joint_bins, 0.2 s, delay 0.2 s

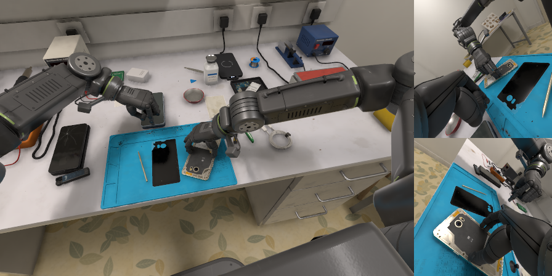R joints 94 53 -114 124 63 -37 26, 432 -101 22, 1 0 -100, 56 83 0, 52, tips 13 6 105, 20 73 105, 6 70 105, -8 34 56, -18 33 50. L joints 79 22 -85 59 134 -76 -85, 541 16 72, -11 -25 -96, 38 88 -27, 0, tips 17 -37 67, 15 -39 104, 5 -36 62, -8 -34 55, -18 -32 50. Torso joints 594. Base. Head -17 52. Camera 124 -23 497, 59 -18 -79, -29 -96 0

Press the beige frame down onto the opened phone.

132 128 123 127 129 132 127 166 128 128 128 129 127 128 128 128 128 128 128 128 128 128 128 128 128 126 128 130 129 127 0 128 128 128 128 128 128 128 128 128 128 128 128 128 128 128 130 128 128 128 128 128
